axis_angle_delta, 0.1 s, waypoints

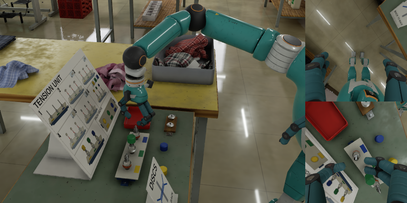R 509 -487 107, 0 -1 -100, -22 98 -1, 39, tips 0 -32 132, 12 25 131, -12 25 131. L 435 63 284, 0 0 -100, 0 -100 0, 126, tips 0 75 145, 12 -74 147, -12 -74 147. Camera 1033 243 734, -54 -66 -52, -77 63 0

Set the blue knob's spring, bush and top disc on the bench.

right position: 0.0 0.0 0.0; rotation: -0.29 -0.43 -0.85 0.2; gripper: 3.4; thumb: 0.0 0.5 -0.2; index: 0.0 0.0 0.0; middle: 0.0 0.0 0.0
left position: 0.0 0.0 0.0
